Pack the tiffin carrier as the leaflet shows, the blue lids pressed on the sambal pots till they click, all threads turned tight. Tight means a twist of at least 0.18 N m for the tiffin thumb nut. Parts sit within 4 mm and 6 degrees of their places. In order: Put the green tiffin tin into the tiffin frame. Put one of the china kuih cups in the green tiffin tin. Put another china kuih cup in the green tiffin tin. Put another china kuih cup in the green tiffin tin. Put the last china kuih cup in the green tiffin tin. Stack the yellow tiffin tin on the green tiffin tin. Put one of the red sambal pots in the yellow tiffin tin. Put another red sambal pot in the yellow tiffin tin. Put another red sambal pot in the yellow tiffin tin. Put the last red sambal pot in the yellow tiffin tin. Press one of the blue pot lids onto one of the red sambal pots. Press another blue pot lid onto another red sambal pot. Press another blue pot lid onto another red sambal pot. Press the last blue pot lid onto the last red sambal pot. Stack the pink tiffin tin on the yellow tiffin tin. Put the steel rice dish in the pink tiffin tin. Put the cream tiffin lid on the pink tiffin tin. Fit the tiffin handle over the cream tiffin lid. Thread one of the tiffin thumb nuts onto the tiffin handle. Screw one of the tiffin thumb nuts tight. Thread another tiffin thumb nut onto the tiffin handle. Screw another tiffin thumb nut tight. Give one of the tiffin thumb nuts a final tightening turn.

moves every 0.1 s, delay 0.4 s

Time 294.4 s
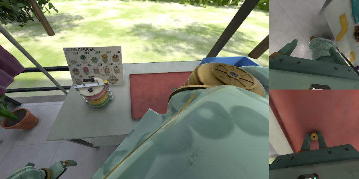C552 R584640331500600500485500599024e618539287 L413654235500600499564500577110e457612180 E450552

hold
hold
R500490500e500489503
R498481500500499500500e500476507
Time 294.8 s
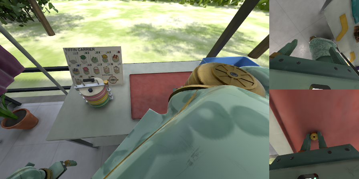C552 R584640331500600501485499599024e618539286 L413654235500600499564500577110e457612180 E450552

R488478500500495500500e497471517
R475480501500491500500e495479522
R462481501500486500500e494490524
R453481502500483500500e492498529
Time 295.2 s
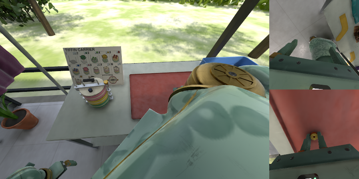C552 R583638331500600500485500599024e618538287 L413654235500600499564500577110e457612180 E450552

R449482502500482500500e489504534
R447483502500481500500e485507539
R447483502500480500500e482507542
R448484502500481500500e478507544
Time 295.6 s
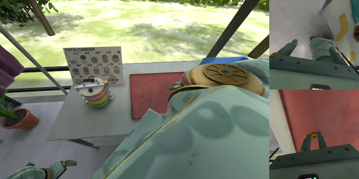C552 R571629332500600500469500595024e616529295 L413654235500600499564500577110e457612180 E450552

R448484502500481500500e474510544
R448484502500481500500
R448482502500481501500
R449481502500481501500
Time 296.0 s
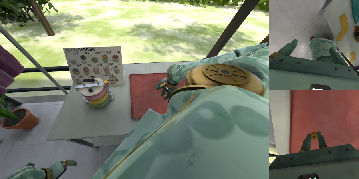C552 R549622333500600500444500583024e610531311 L413654235500600499564500577110e457612180 E450552

R449480502500481500500
R448479502500481500500
R449478503500481500500
R451477503500481500500
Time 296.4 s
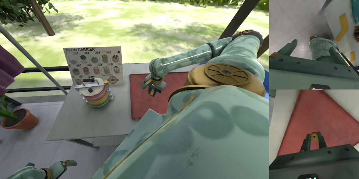C552 R527615334500600500423500563024e597535330 L413654235500600499564500577110e457612180 E450552

R450476503500481500500
R450475503500481500500e451491518
R451474503500482501500e453489513
R452473503500482501500e455488509
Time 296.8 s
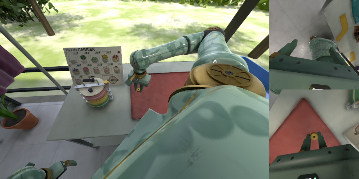C552 R505606335500600500408500539024e578537345 L413654235500600499564500577110e457612180 E450552

R452472503500481500500
R454474503501481500500
R455475503501481501500
R457478502500482501500
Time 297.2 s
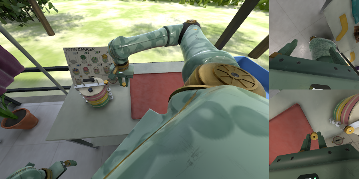C552 R483595336500600500401500512024e556534353 L413654235500600499564500577110e457612180 E450552

R460480502500482500500
R462483502501481500500
R464486501501481501500
R466489500500481501500
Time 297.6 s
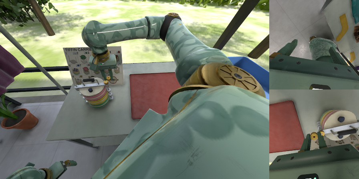C552 R464584338500600500401500483024e536529354 L413654235500600499564500577110e457612180 E450552

R469492500500481500500
R471494500501481500500
R474497499501481501500
R477500499500481501500
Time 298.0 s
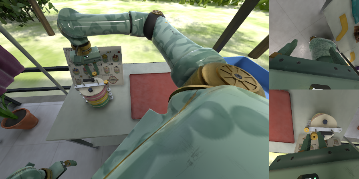C552 R447577338500600500410500456024e520526351 L413654235500600499564500577110e457612180 E450552

R479503499500481500500
R480505498501481500500
R481507497501481500500
R482507497500481501500
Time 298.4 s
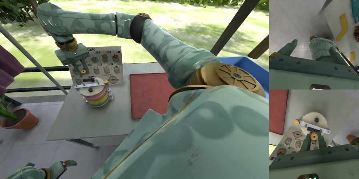C552 R435575338500600499427500432024e508527347 L413654235500600499564500577110e457612180 E450552

R482509498500481501500
R482511498500481500500
R483515497501482500500
R485519497501484500500
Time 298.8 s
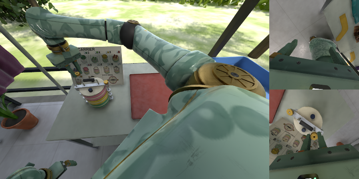C552 R426578337501600499449500414024e499531342 L413654235500600499564500577110e457612180 E450552

R491523498500491501500
R497523499500497501500
R500514500
R501505500
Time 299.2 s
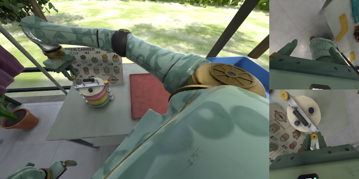C552 R418584336501600499474500403024e491536337 L413654235500600499564500577110e457612180 E450552

hold
hold
R495504502
R490508503
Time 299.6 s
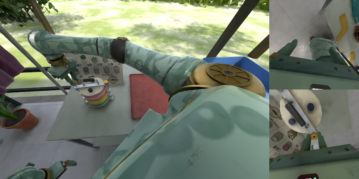C552 R417591336500600499479499402024e489542335 L413654235500600499564500577110e457612180 E450552

R492508501
R497505500501499500500
R501503499501492500500
R502504500500485500500
R501504500500481500500
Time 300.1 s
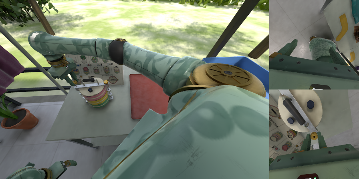C552 R415593336500600499479499402024e487543333 L413654235500600499564500577110e457612180 E450552

R500503500500482500500
R500502499500489500500
R501500500500496500500
hold
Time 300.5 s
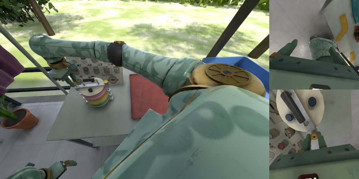C552 R414596336500600500491500400024e486544332 L413654235500600499564500577110e457612180 E450552

hold
hold
R500503499
R500506499500497500500
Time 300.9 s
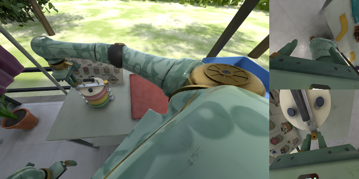C552 R414597336500600500508500400024e486546332 L413654235500600499564500577110e457612180 E450552

R501506499500484500500
R501503499500476500500
R501503499500500500500
R500502499500532500500
R500502499499550500500
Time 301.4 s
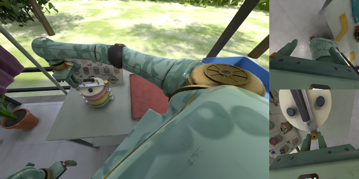C552 R414598336500600500510500400024e486546331 L413654235500600499564500577110e457612180 E450552

R501502499499554500500
R501501500500555500500
R500501500500554500500
R501502500500555500500
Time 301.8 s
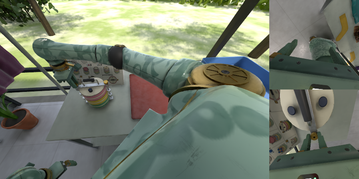C552 R414598337500600500505500400024e486547331 L413654235500600499564500577110e457612180 E450552

R501502500500555501500
R501502500499554501500
R501501501499554500500
R501501501499554500500
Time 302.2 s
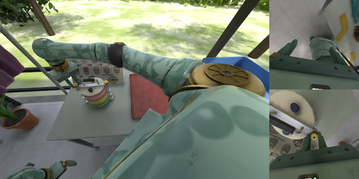C552 R414598336500600500433500426024e486545332 L413654235500600499564500577110e457612180 E450552

R502502501500555500500
R502502501500555500500
R503502501500555500500
R503501500500554500500
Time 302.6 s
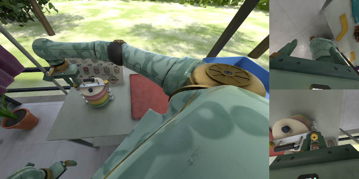C552 R414598336500600499400500497024e486543332 L413654235500600499564500577110e457612180 E450552

R503502500500554500500
R503502500499555500500
R504502500499554500500
R504502499500554500500
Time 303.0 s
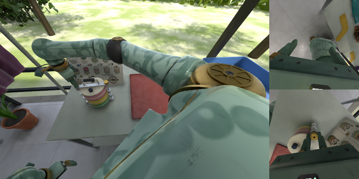C552 R414598336500600500428500570024e487541332 L413654235500600499564500577110e457612180 E450552

R504502499499555500500
R504502499499554500500
R504502498499554499500
R503501498499554499500
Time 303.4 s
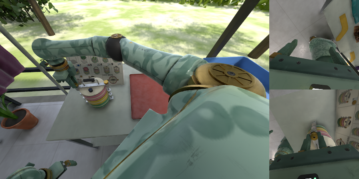C552 R414598337500600500500500600024e487538333 L413654235500600499564500577110e457612180 E450552

R503502498499554500500
R503502498499554500500
R503502498499554500500
R503502497499554500500
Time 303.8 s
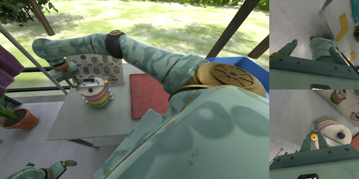C552 R414598337499600500572500569024e487535333 L413654235500600499564500577110e457612180 E450552

R502502497499550500500
R502501497499532500500
R502501498499512500500
hold
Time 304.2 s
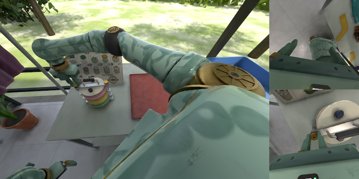C552 R414598337500600501600500497024e486533332 L413654235500600499564500577110e457612180 E450552

hold
R501499499500500500500
hold
hold
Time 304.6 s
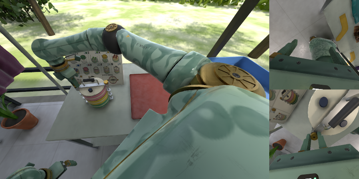C552 R414598337500600501587500450024e486531332 L413654235500600499564500577110e457612180 E450552

hold
R501499499500500500500
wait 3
R501499499500500500510
R501499499500500500509
R500499500500499500500
R500500500499485500500
R501502498499464500500
R501502498500451500500
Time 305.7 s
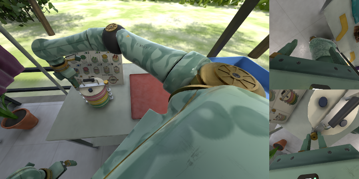C552 R414598337500600501586500449032e485531332 L413654235500600499564500577110e457612180 E450552

R501500499500448500500
R500500499500447500500
R500500500500447499500
R500500500501447499500
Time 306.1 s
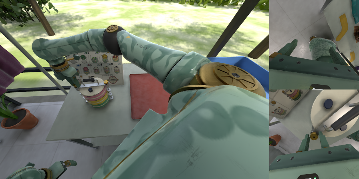C552 R414599337500600500596500473032e486532332 L413654235500600499564500577110e457612180 E450552

R500499500501447500500
R501499499500447500500e501504501
R501500500500447500500
R500499500500447500500
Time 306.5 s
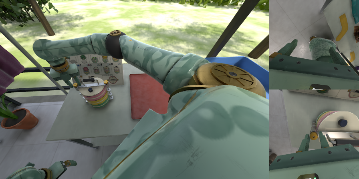C552 R414599336500600499588500548032e486537333 L413654235500600499564500577110e457612180 E450552

R500500500501448499500
R500500500501448499500
R500500499500447500500
R501500499500447500500
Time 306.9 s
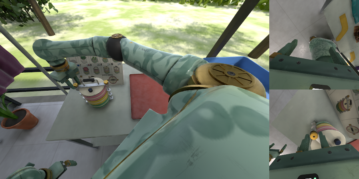C552 R414599336500600499528501596032e487539333 L413654235500600499564500577110e457612180 E450552

R501499500501448500500
R500499500501447500500
R500499500500448500500
R500500500500447499500
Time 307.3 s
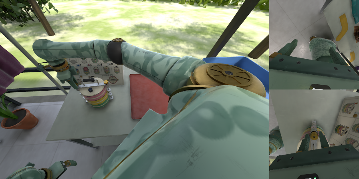C552 R414599336500600499452501588032e486543332 L413654235500600499564500577110e457612180 E450552

R500500499501447499500e500503498
R500500499501447500500
R501499500500447500500
R501500500500447500500
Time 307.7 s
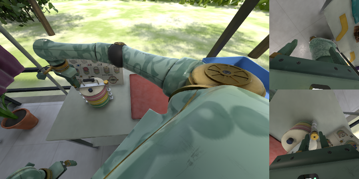C552 R414599336500600499404500529032e487546332 L413654235500600499564500577110e457612180 E450552

R500500500500448500500
R500499500500447500500
R501499500501447500500
R501500500501447500500
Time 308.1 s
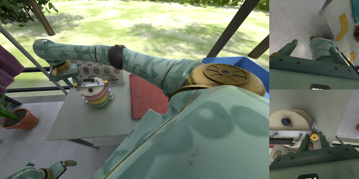C552 R414599336500600500412500452032e486547331 L413654235500600499564500577110e457612180 E450552

R500500500500448499500
R500500499500461499500
R500500499500482500500
hold
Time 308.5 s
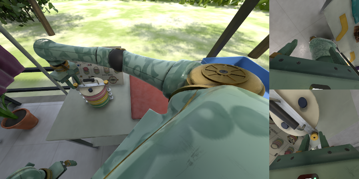C552 R414599336500600500472500404032e486550330 L413654235500600499564500577110e457612180 E450552

R501499500500500500481
hold
R500499500
hold
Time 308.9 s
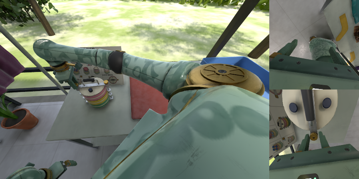C552 R414599336500600499527499404032e486552329 L413654235500600499564500577110e457612180 E450552

hold
R500499500500514500500
R500499500500536501500e501494504
R500499500500551501500
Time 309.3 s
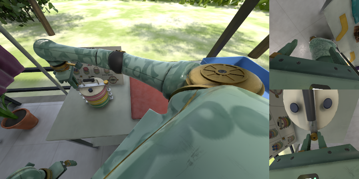C552 R414599336501600499527499404023e486552329 L413654235500600499564500577110e457612180 E450552

R500499500500555500500
R500499500500555500500
R500499501500555501500
R500499501500555501500
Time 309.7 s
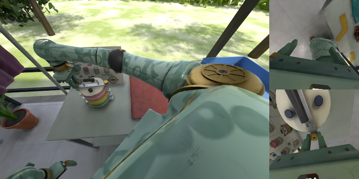C552 R414599336500600499493499400023e486551330 L413654235500600499564500577110e457612180 E450552

R500499501500556501500
R501499502500556501500
R501499502500555501500
R501499502500555501500e501491503
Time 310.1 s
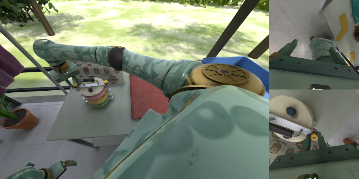C552 R414599336501600499423500436023e486548331 L413654235500600499564500577110e457612180 E450552

R502499502500556501500
R502499502500556501500
R502499502500555500500
R503499501500555500500
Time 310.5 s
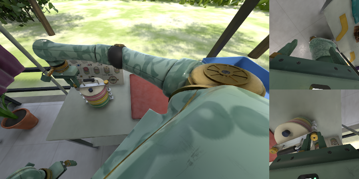C552 R414599336501600499401501511023e486547331 L413654235500600499564500577110e457612180 E450552

R503499501500555500500
R503499501500555500500
R504499501500554500500e502490503
R504499500500555500500
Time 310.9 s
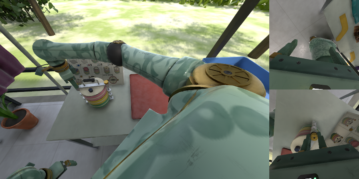C552 R414599336500600499440501580023e486543332 L413654235500600499564500577110e457612180 E450552

R504499500500556500500
R503499500500555500500
R503499499500555500500
R503499499500555500500
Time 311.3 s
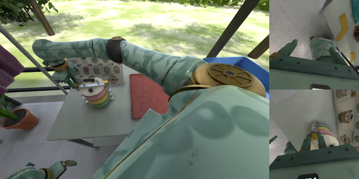C552 R414599336500600499517501599023e486540332 L413654235500600499564500577110e457612180 E450552

R503499499500554500500
R503499499500554501500e501489502
R503499499500555501500
R502499498500556501500
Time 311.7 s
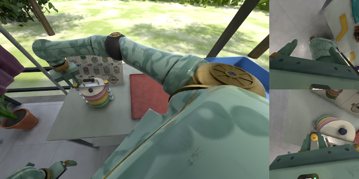C552 R414599336500600500583500555023e486537332 L413654235500600499564500577110e457612180 E450552

R502499498500554501500
R501499499500541501500
R501499499500520501500
hold
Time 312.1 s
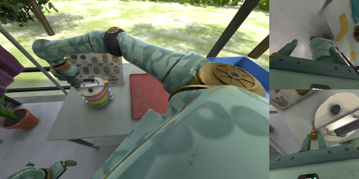C552 R414599337501600500598499478023e486533332 L413654235500600499564500577110e457612180 E450552

hold
R501499499500500501510
R501499499500500501509
hold
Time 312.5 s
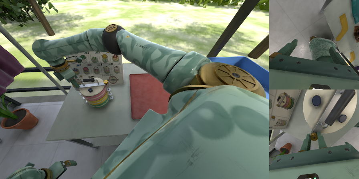C552 R414599337501600500577499436023e485531332 L413654235500600499564500577110e457612180 E450552

R500499500500486500500
R500499500500465500500
R500500499500452499500
R500500499500448499500
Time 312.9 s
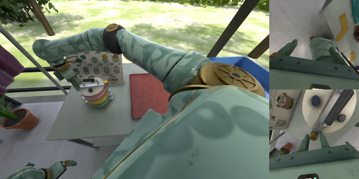C552 R414599336500600500577500436032e486531332 L413653235500600499564500577110e457612180 E450552

R500500499500447500500e501505501
R501500500500447500500
R501499500500446500500
R500499500501447500500
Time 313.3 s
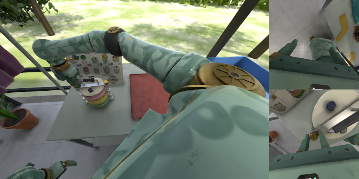C552 R414599336501600500599499483032e486533332 L413653235500600499564500577110e457612180 E450552

R500500500501447500500
R500499500500447499500
R500500500500448499500
R500500499500447500500
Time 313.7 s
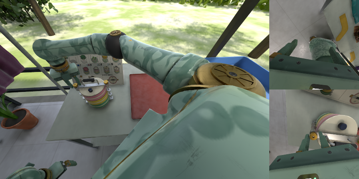C552 R414599336500600499581500558032e486536333 L413653235500600499564500577110e457612180 E450552

R501500499501448500500
R501499500501447500500
R500499500500448500500e500503499
R500499500500447499500
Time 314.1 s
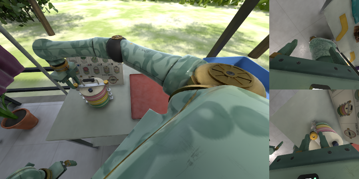C552 R414599336500600499517501599032e486540332 L413653235500600499564500577110e457612180 E450552

R500500500501447500500
R500500499501447500500
R501500500500447500500
R500499500500447499500
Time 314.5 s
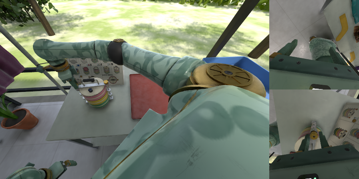C552 R414599336500600499442501581032e487543332 L413654235500600499564500577110e457612180 E450552

R500500500501447499500
R500499499501447500500
R501500500500448500500
R501500500500448500500
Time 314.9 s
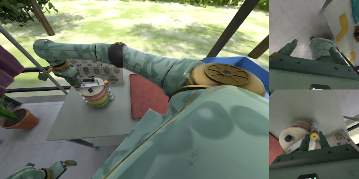C552 R414599337500600499401500516032e487545332 L413654235500600499564500577110e457612180 E450552

R500499500500448500500
R500499500500447500500
R500500499500447500500
R500500499501447500500e500502499
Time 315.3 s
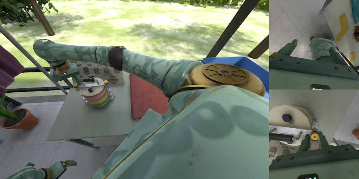C552 R414599336500600499418500442032e486548331 L413654235500600499564500577110e457612180 E450552

R500499500501461500500
R501499500500482500500
hold
R500500500500500500481
